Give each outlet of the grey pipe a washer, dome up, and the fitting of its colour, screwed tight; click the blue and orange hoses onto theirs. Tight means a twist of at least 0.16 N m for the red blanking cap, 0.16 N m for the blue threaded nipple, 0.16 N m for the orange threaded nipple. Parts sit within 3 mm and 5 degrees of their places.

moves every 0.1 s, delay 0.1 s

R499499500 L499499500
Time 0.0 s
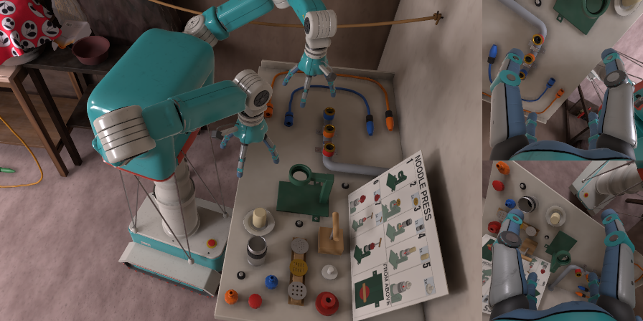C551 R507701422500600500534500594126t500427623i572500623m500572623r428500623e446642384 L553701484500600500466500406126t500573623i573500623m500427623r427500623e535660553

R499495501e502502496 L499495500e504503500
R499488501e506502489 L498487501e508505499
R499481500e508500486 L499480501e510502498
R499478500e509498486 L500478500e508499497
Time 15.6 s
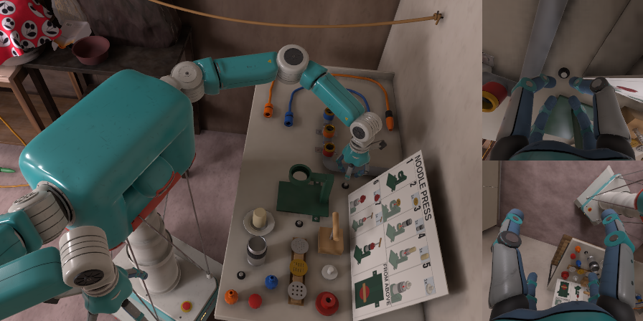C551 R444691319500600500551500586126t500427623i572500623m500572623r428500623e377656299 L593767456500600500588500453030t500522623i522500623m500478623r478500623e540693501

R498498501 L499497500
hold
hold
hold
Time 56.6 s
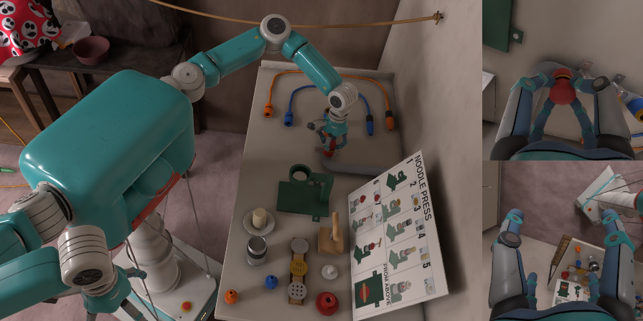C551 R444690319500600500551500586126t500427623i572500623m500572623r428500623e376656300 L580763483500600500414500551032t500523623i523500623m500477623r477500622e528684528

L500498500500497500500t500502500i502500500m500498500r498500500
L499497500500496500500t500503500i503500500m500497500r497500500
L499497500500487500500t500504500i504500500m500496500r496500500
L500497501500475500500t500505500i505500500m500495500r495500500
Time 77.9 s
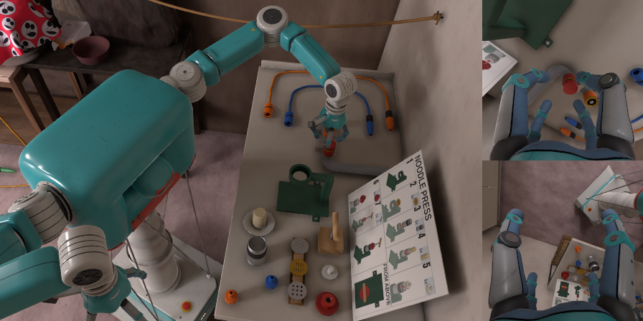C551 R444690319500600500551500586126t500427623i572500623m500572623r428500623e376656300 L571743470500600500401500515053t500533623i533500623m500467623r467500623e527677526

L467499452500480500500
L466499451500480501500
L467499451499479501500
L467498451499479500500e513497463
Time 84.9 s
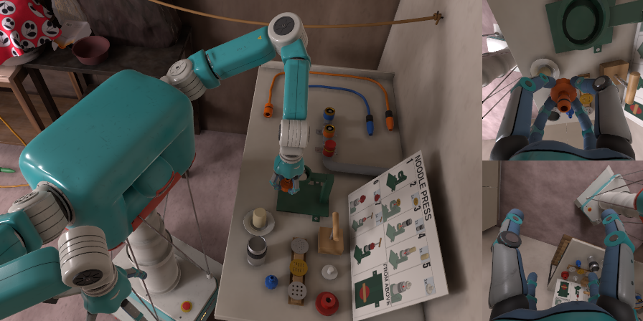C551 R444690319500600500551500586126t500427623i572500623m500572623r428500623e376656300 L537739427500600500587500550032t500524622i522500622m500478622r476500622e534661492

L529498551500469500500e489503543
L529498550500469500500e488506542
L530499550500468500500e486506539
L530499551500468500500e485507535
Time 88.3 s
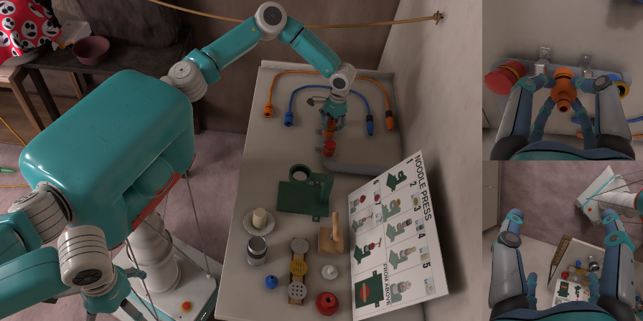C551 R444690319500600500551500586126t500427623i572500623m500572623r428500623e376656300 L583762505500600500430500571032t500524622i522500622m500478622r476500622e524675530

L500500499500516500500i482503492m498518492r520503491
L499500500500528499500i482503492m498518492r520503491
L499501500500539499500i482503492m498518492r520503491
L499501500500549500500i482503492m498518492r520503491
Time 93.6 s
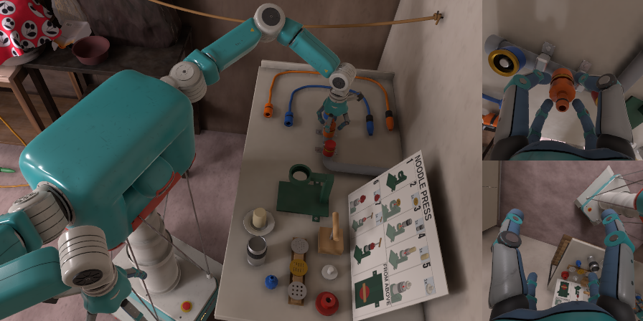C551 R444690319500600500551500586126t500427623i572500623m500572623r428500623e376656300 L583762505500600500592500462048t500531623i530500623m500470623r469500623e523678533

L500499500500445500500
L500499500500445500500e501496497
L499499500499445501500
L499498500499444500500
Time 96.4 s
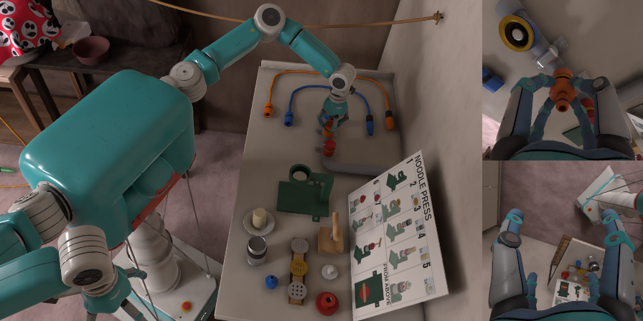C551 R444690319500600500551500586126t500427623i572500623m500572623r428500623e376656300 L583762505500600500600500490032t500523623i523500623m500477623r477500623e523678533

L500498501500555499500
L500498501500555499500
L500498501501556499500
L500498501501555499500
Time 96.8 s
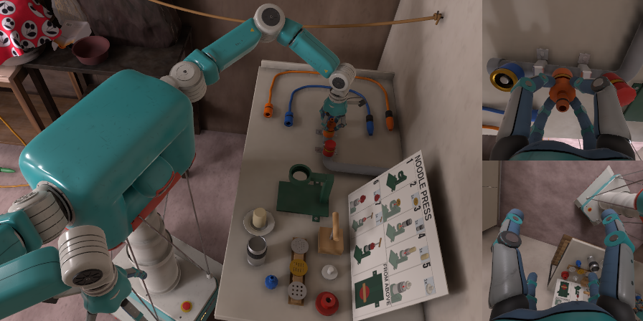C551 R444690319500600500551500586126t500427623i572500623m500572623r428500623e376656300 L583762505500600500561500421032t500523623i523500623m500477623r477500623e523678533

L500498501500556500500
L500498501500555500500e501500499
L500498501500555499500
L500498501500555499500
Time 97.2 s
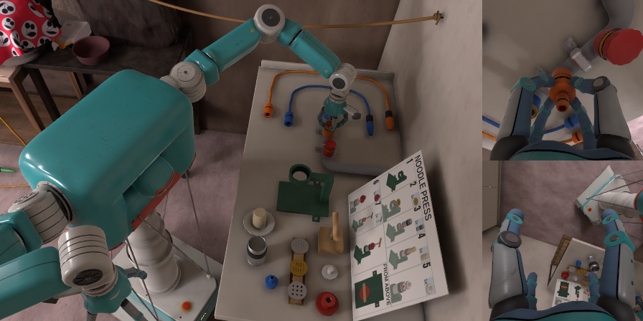C551 R444690319500600500551500586126t500427623i572500623m500572623r428500623e376656300 L583762505500600500482500402032t500523623i523500623m500477623r477500623e523679533

L500498501500556499500
L500498500500556499500
L500498500500555499500
L500498500500555500500e501500499
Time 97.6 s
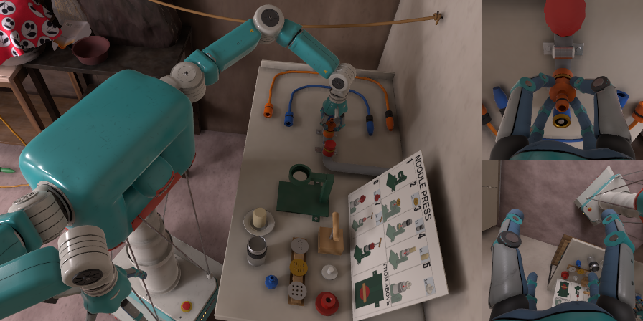C551 R444690319500600500551500586126t500427623i572500623m500572623r428500623e376656300 L583762505500600500415500447032t500523623i523500623m500477623r478500623e522680534

L500498500500555500500
L500498500500552499500
L500498500500533499500
hold
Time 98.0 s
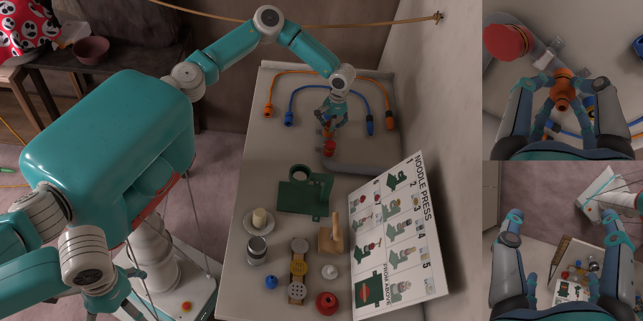C551 R444690319500600500551500586126t500427623i572500623m500572623r428500623e376656300 L583762505500600500402500520032t500523623i523500623m500477623r478500623e522680534

L500498500500502500500
hold
hold
L500498500500499500500t500489496i484500493m500516493r517500493
L500498500500498500500t500496499i494500498m500506498r506500498
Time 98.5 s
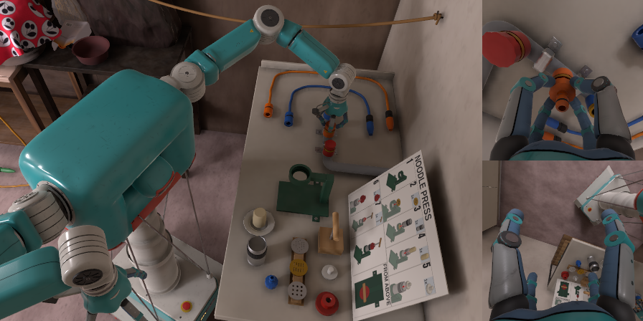C551 R444690319500600500551500586126t500427623i572500623m500572623r428500623e376656300 L583762505500600500403500524032t500523623i523500623m500477623r478500623e522680534

L500498500499497500500t500501500i501500500m500499500r499500500
L500498500499496500500t500502500i502500500m500498500r498500500
L500498500500487500500t500503500i503500500m500497500r497500500
L500498500500476500500t500503500i504500500m500496500r496500500
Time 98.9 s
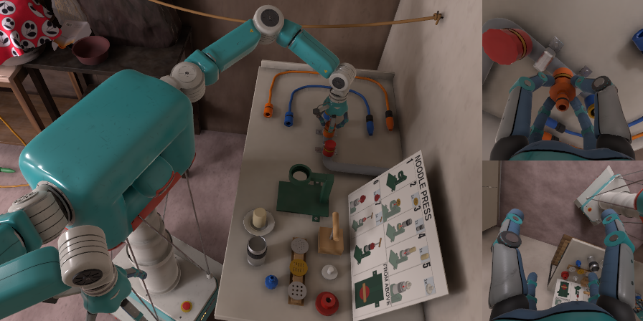C551 R444690319500600500551500586126t500427623i572500623m500572623r428500623e376656300 L583762505500600500402500520036t500525623i525500623m500476623r476500624e522680534

L499499500500462500500t500505500i505500500m500494500r494500500e501497498
L499499501500450501500
L499499501500446501500
L499499501500445500500
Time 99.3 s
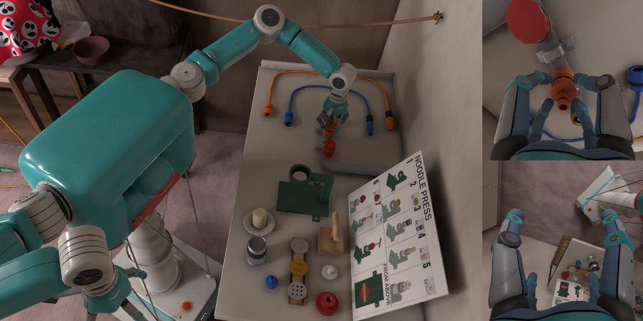C551 R444690319500600500551500586126t500427623i572500623m500572623r428500623e376656300 L583762505500600500406500467046t500530623i530500623m500470623r470500624e523680533

L499499500499445500500
L499499500499444500500
L500499501500445501500e501496497
L500499501500444501500
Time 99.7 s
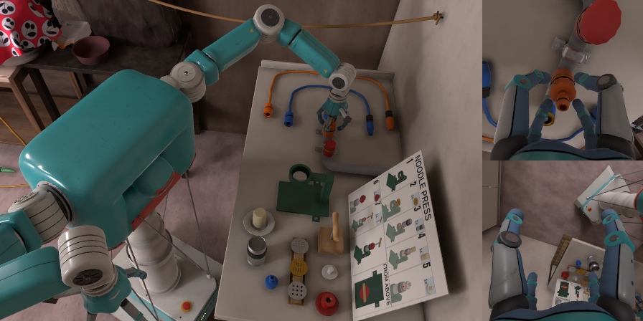C551 R444690319500600500551500586126t500427623i572500623m500572623r428500623e376656300 L583762505500600500460500408048t500531623i531500623m500469623r469500624e522680534

L500498500500444500500
L499499500500444500500
L499499500500445500500
L499499500500445500500
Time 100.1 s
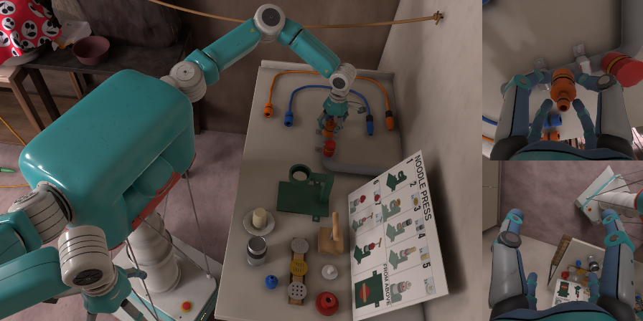C551 R444690319500600500551500586126t500427623i572500623m500572623r428500623e376656300 L583762506500600500542500409048t500531623i531500623m500469623r469500624e523679533

L499499500499444500500e501497498
L499498500499445501500
L500498500500445501500
L500499501500445501500
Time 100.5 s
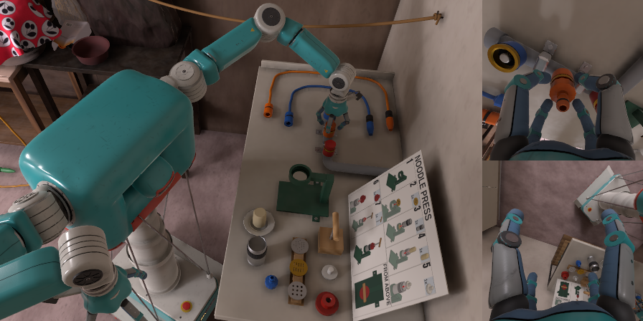C551 R444690319500600500551500586126t500427623i572500623m500572623r428500623e376656300 L583762505500600500595500469048t500531623i531500623m500469623r469500624e523678532

L499499500500444500500
L499499500500445500500
L499499500500445500500e501496497
L500499500500444501500
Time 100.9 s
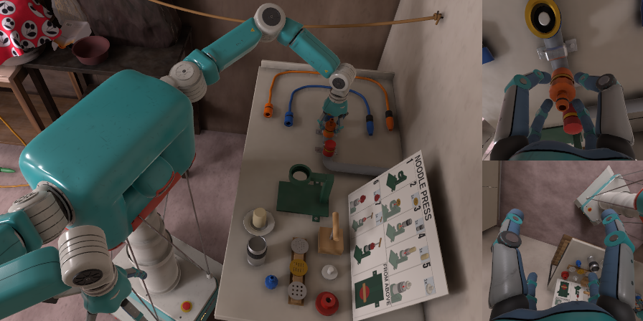C551 R444690319500600500551500586126t500427623i572500623m500572623r428500623e376656300 L583762505500600500587500549048t500531623i531500623m500469623r469500624e523677532

L500498500499444500500
L499499501500449500500
L499498501500467500500
L500498500
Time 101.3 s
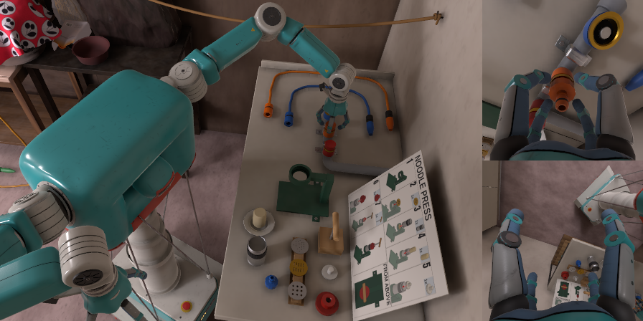C551 R444690319500600500551500586126t500427623i572500623m500572623r428500623e376656300 L583762506500600500524500597048t500531623i531500623m500469623r469500624e523676531

hold
hold
L499499500500501500500t500495500i495500500m500505500r505500500
L499499500500502500500t500494500i494500500r506500500
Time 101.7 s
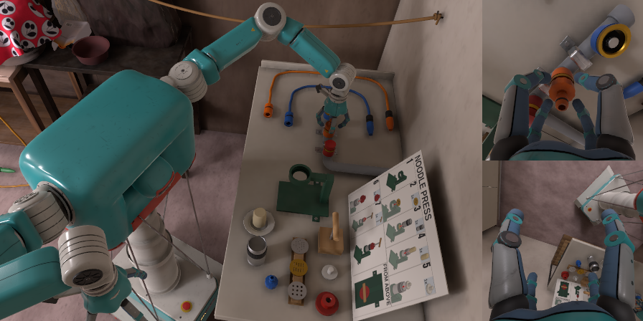C551 R444690319500600500551500586126t500427623i572500623m500572623r428500623e376656300 L583762505500600500514500599048t500531623i531500623m500469623r469500624e523676531

L500499500500502500500t500494500i494500500m500505500r506500500
L500499501500503500500t500494500i494500500m500505500r506500500
L499498501500505500500t500494500i494500500m500505500r506500500
L499498500500507500500t500499500i499500500m500505500r506500500
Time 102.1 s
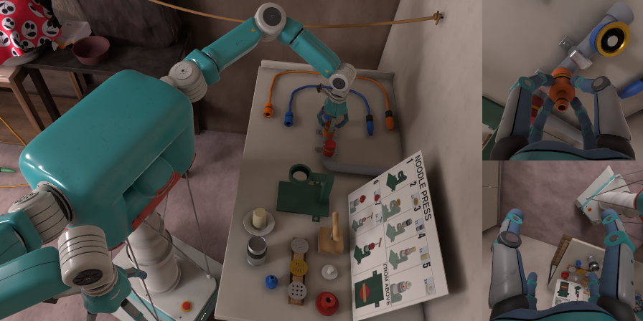C551 R444690319500600500551500586126t500427623i572500623m500572623r428500623e376656300 L583762506500600500518500598036t500524624i525500624m500475623r476500624e523676531

L500499500500515500500t500495498i493500497m500506498r506500497
L500499500500525500500t500489495i485500493m500514494r514500493
L499499500500539500500t500487494i482500492m500516493r516500492
L499499500500549499500e500499500
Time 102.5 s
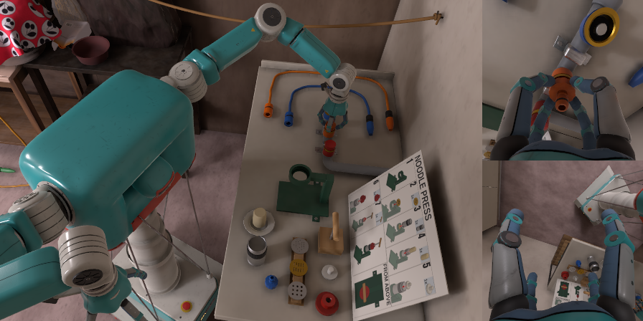C551 R444690319500600500551500586126t500427623i572500623m500572623r428500623e376656300 L583762505500600500546500589033t500523624i524500623m500477623r477500623e523677531

L499498501500554499500
L500498500500555500500
L500498501500555500500
L499498501500555499500
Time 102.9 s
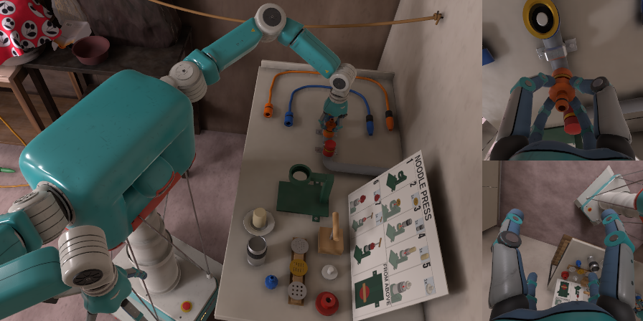C551 R444690319500600500551500586126t500427623i572500623m500572623r428500623e376656300 L583762505499600500596501529032t500522623i523500623m500477623r478500623e523677532

L499498501500555499500
L500498501500555499500t500487494i482500492m500517492r518500492
L500498501500554499500t500489495i484500493m500515493r516500493e499498500
L500498501500555499500t500488495i483500493m500516493
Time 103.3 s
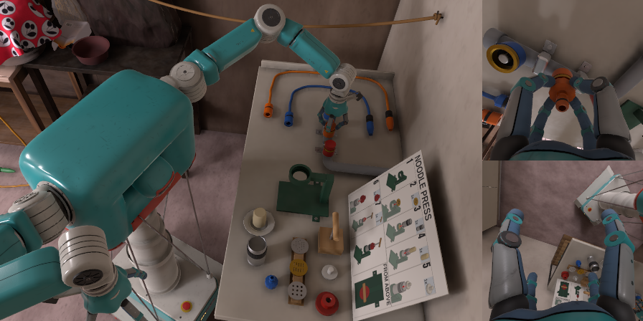C551 R444690319500600500551500586126t500427623i572500623m500572623r428500623e376656300 L583762505500600500586500449032t500522623i523500623m500477623r478500623e523678533

L500498501500555499500t500486494i481500492m500518492r519500492
L500498501500555499500t500485493i479500490m500520490r521500490
L500498501500554499500t500484492i478500489m500521489r522500489
L500498501500555499500m500521490
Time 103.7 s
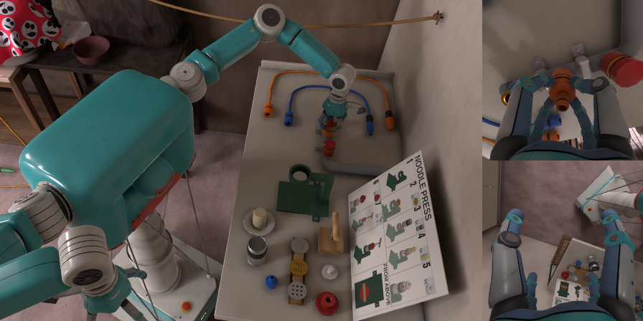C551 R444690319500600500551500586126t500427623i572500623m500572623r428500623e376656300 L583762505500600500522500402032t500522623i523500623m500477623r478500623e523679533

L501498501500555499500
L501498501500556499500
L501498501500555499500e500498499
L501498500500554499500
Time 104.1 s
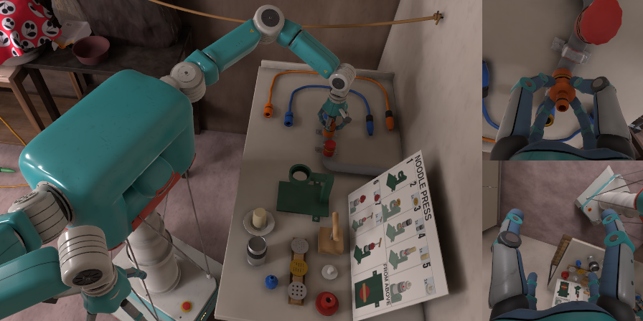C551 R444690319500600500551500586126t500427623i572500623m500572623r428500623e376656300 L583763505500600500443500418032t500522623i523500623m500477623r478500623e522680534

L501498500500554499500
L501498500500555499500
L501498500500555499500
L500498500500551499500
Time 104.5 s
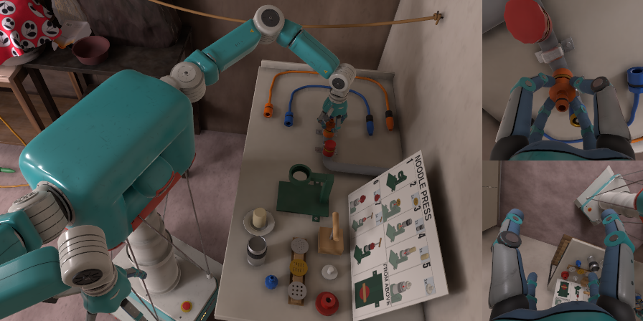C551 R444690319500600500551500586126t500427623i572500623m500572623r428500623e376656300 L583763506500600500401500485032t500522623i523500623m500477623r478500623e522680534

L500497500500532499500
L500498500500512500500
Lt500487494i481501492m500518492r518501492
Li481501492r518501492
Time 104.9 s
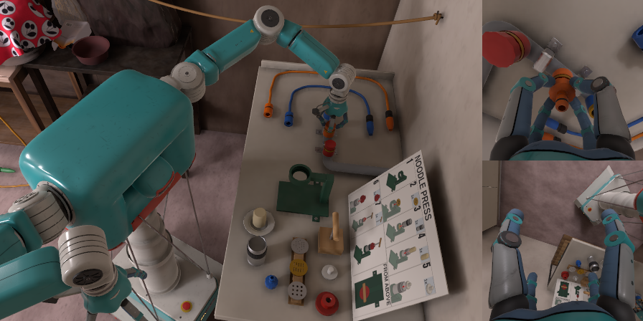C551 R444690319500600500551500586126t500427623i572500623m500572623r428500623e376656300 L583763506500600500403500524032t500522623i523500623m500477623r478500623e522681534

Lt500490496i485501494m500514494r514501494
Lt500496498i495500498m500505498r505500498
L500498500500498499500t500501500i501500500m500499500r499500500
Lt500502500i502500500m500498500r498500500
L500498500500496500500t500503500i503500500m500497500r497500500
L500498500500487501500t500503500i504500500m500496500r496500500
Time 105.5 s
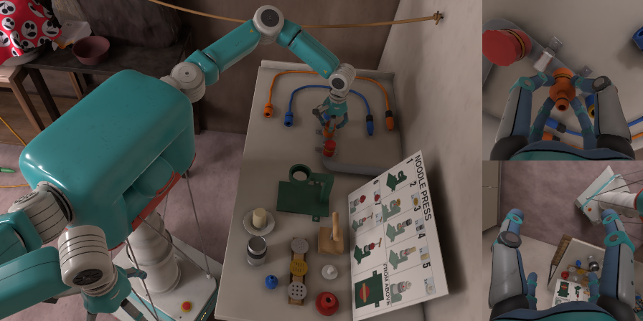C551 R444690319500600500551500586126t500427623i572500623m500572623r428500623e376656300 L583762506500600500402500522036t500525623i525500624m500475623r476500623e522681534

L500499500500475501500t500505500i505500500m500495500r494500500
L499499500500462500500e501497498
L499499501500451500500
L499498500499447500500
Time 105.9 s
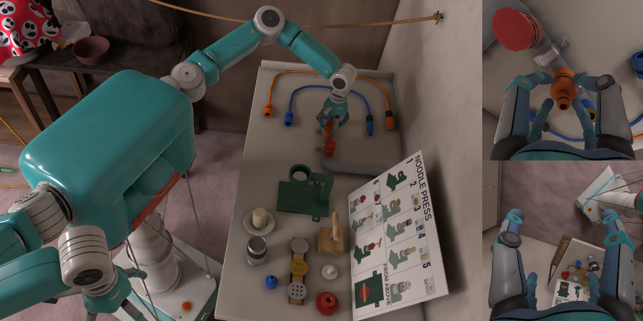C551 R444690319500600500551500586126t500427623i572500623m500572623r428500623e376656300 L583762505500600500401500486046t500530623i530500624m500471623r471500623e523680533

L499499501499445500500m500499500
L499499501500445500500
L499499500500446501500e501498498
L500499500500446501500
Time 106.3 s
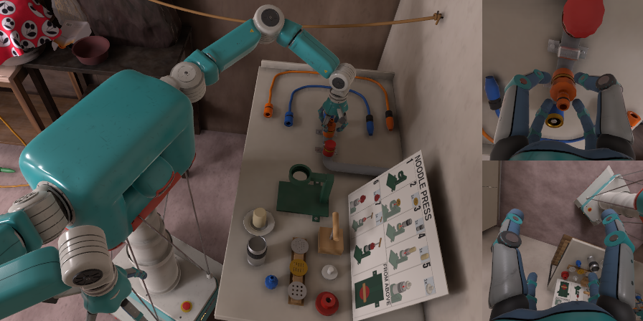C551 R444690319500600500551500586126t500427623i572500623m500572623r428500623e376656300 L583762506500600500442500419048t500531623i531500624m500470623r469500623e522680534

L500499500500445500500
L499499500500445500500
L499498501499446500500e501496498
L500498501499445500500
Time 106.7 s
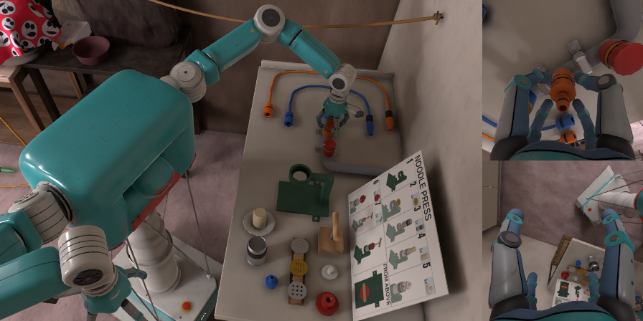C551 R444690319500600500551500586126t500427623i572500623m500572623r428500623e376656300 L583762505500600500519500402048t500531623i531500624m500469623r469500623e523679533

L500498500500445500500
L499499500500445501500
L499499500500445501500
L499499500500446500500
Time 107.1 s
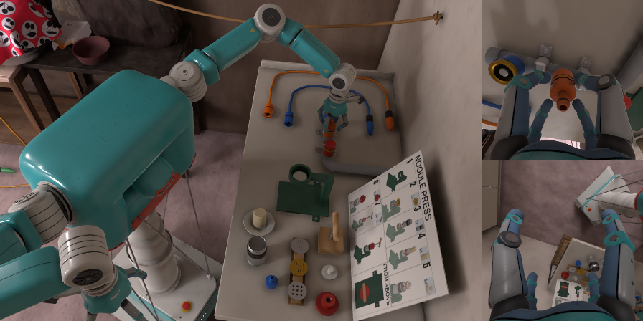C551 R444690319500600500551500586126t500427623i572500623m500572623r428500623e376656300 L583762506500600500585500448048t500531623i531500624m500469623r469500623e523678532

L500499500500445500500
L500499500499445500500e502497497
L499499500499445501500
L499498500500445501500
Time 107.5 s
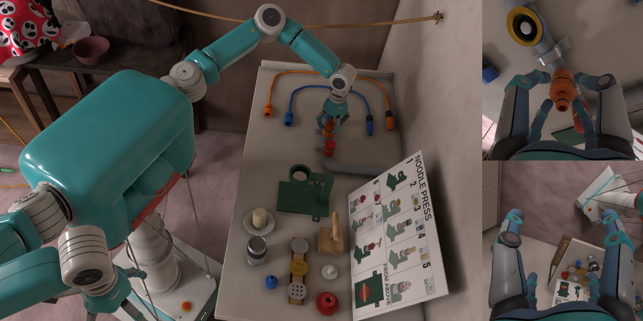C551 R444690319500600500551500586126t500427623i572500623m500572623r428500623e376656300 L583762506500600500597500526048t500531623i531500624m500469623r469500623e523677532

L499499501500445501500
L500499501500445500500
L500499500500449500500
L499498500500468500500
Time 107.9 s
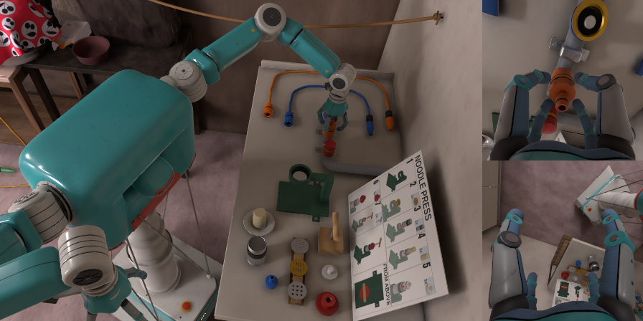C551 R444690319500600500551500586126t500427623i572500623m500572623r428500623e376656300 L583762506500600500547500588048t500531623i531500624m500469623r469500623e523677532

hold
L500499501500498500500
L500499500
hold
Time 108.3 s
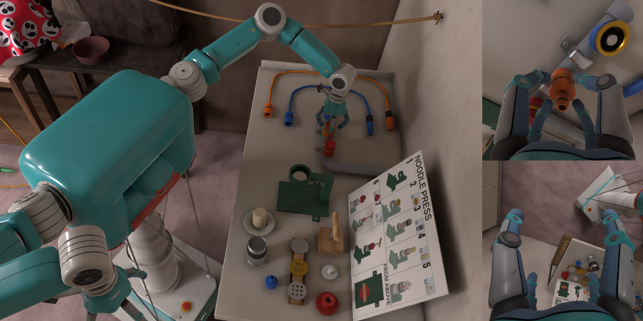C551 R444690319500600500551500586126t500427623i572500623m500572623r428500623e376656300 L583762506500600500520500598048t500531623i531500624m500469623r469500623e523677532

Lt500495500i495500500m500504500r505500500
L499498501500501500500t500494500i494500500m500505500
L500499501500502500500t500494500i494500500m500505500r506500500
L500499500500503500500t500494500i494500500m500505500r506500500
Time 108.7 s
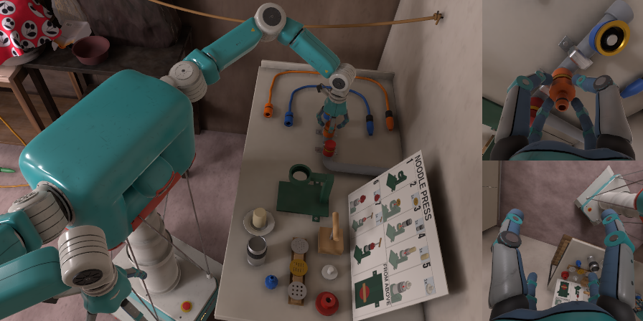C551 R444690319500600500551500586126t500427623i572500623m500572623r428500623e376656300 L583762506500600500521500598040t500526623i527500624m500473623r473500623e523677532

L499499500500503500500t500494500i494500500m500505500r506500500
L499498500500504500500t500499500i499500499m500505500r506500500
L500499500500507500500t500495498i493500497m500505498r505500498
L500499500500516500500t500489495i485500493m500513494r514500493e501498498
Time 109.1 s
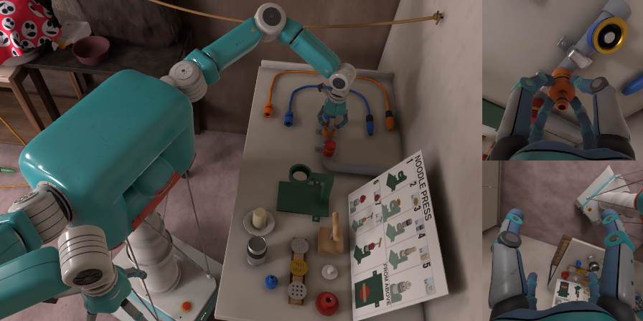C551 R444690319500600500551500586126t500427623i572500623m500572623r428500623e376656300 L583762505500600500526500597035t500524624i525500624m500475624r477500624e523677532

L499499500500526500500t500487494i482500492m500516493r516500492
L499498500500540499500
L499498500500552499500i483500493m500515494
L499498500500557500500
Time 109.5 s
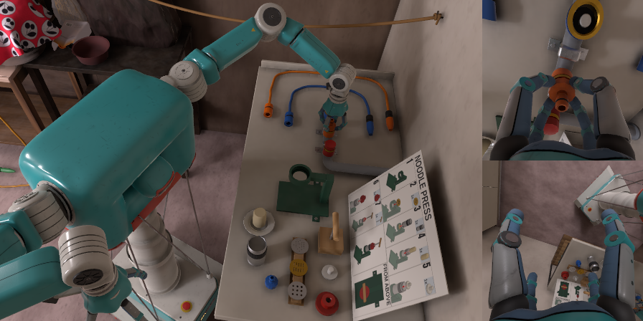C551 R444690319500600500551500586126t500427623i572500623m500572623r428500623e376656300 L583763505500600500568500574032t500522623i524500623m500476623r478500623e523677532

L499498500500558500500
L499498501500559499500e500500500
L499498501500559499500
L499498501500559499500i483500493m500516493r516500493
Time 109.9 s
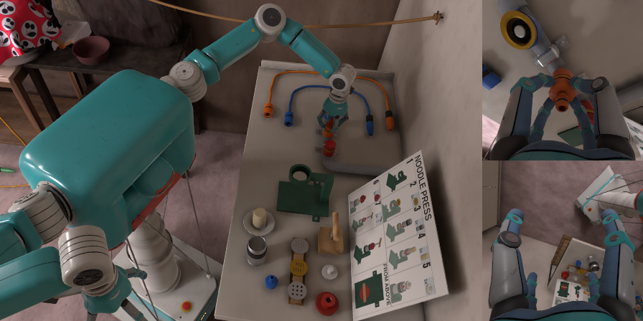C551 R444691319500600500551500586126t500427623i572500623m500572623r428500623e376656300 L583763505500600500600500495032t500522623i523500623m500476623r478500623e523678532

L500498501500559499500t500487494i482500492m500517492r517500492
L500498501500559499500t500486494i481500492m500518492r518500492
L500498501501559499500t500485493i479500490m500520491r521500490
L500498501501558499500t500484492i478500489m500521490r522500489e500499500
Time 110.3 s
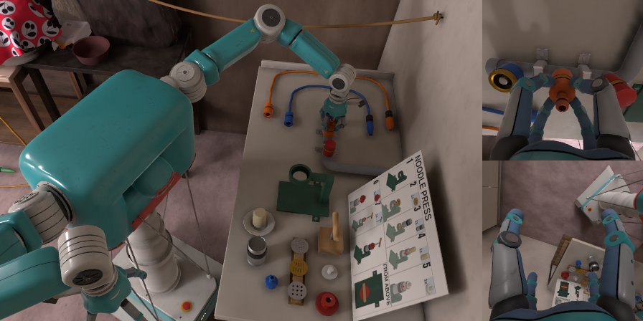C551 R444690319500600500551500586126t500427623i572500623m500572623r428500623e376656300 L583763505500600500560500420032t500522623i523500623m500477623r478500623e523679533

L500498501500559499500i478500490
L500498501500559499500
L500498501500559499500
L501498501500559500500
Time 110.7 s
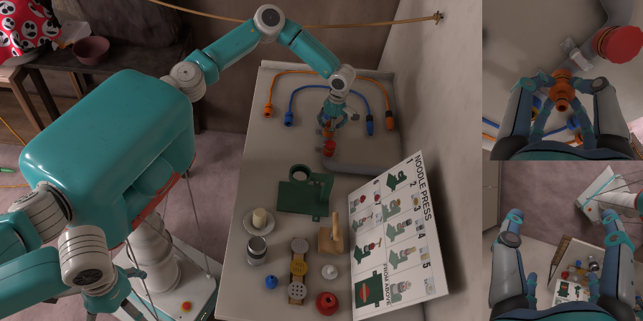C551 R444690319500600500551500586126t500427623i572500623m500572623r428500623e376656300 L583763505500600500477500403032t500522623i523500623m500477623r478500623e523679533

L501498501500559500500
L501498501500559499500e499499500
L501498501500560499500
L501498501500561499500
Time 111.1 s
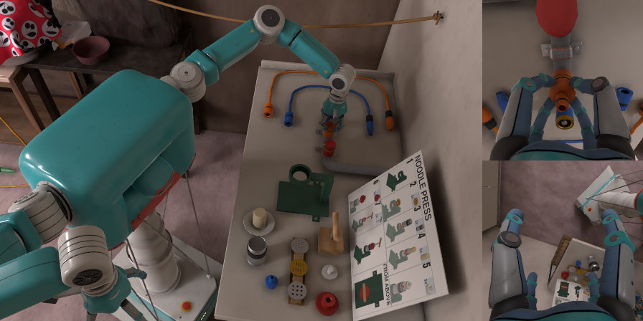C551 R444691319500600500551500586126t500427623i572500623m500572623r428500623e376656300 L583763505500600500411500454032t500522623i523500623m500477623r477500623e523680533

L501498501500557499500
L501498500500537499500
hold
L500498500500505500500
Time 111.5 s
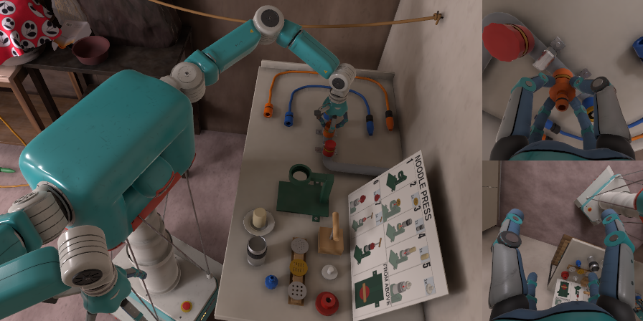C551 R444690319500600500551500586126t500427623i572500623m500572623r428500623e376656300 L583763506500600500401500514032t500522623i523500623m500477623r478500623e522681534

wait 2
Lt500488495i482501493m500516494r516501493
L501497499t500496498i494500498m500506498r506500498
Lt500501500i501500500m500499500r499500500
L500494499t500502500i502500500m500498500r498500500
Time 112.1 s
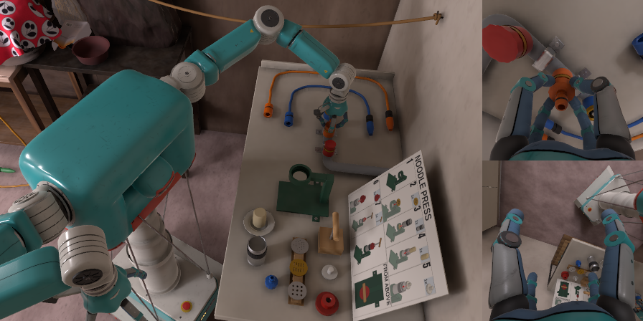C551 R444690319500600500551500586126t500427623i572500623m500572623r428500623e376656300 L583763506499600500401499516033t500523623i524500624m500476623r478500623e522681534

L499484500t500502500i503500500m500497500r497500500
L499471500500500499500t500503500i504500500m500496500r497500500
L497459496500496500500t500508500i508500500m500492500r491500500
L494454489500492500500i506500499r492500500
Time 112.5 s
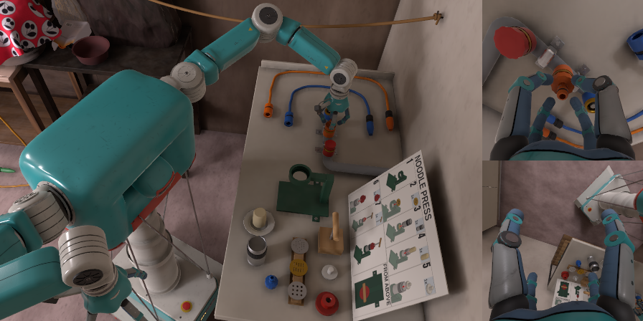C551 R444690319500600500551500586126t500427623i572500623m500572623r428500623e376656300 L583756505500600500401500517039t500526624i527500624m500474623r474500623e521679535

L487467471500488500500
L479485455500484501500e504491492
L476496447500483501500
L476499445500483500500
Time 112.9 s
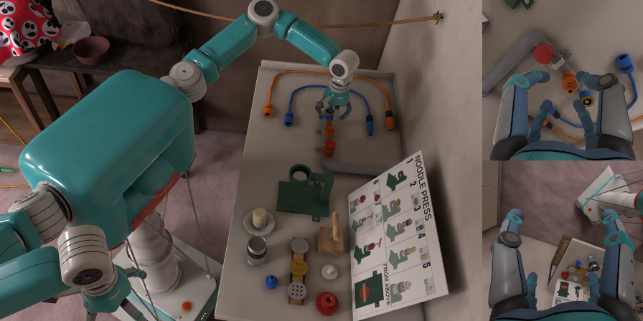C551 R444690319500600500551500586126t500427623i572500623m500572623r428500623e376656300 L578743494500600500400500500053t500533624i533500623m500467623r467500623e520674535

L476500446500482500500
L476499447500482500500
L476498446500483501500
L475499446499483501500e517496469
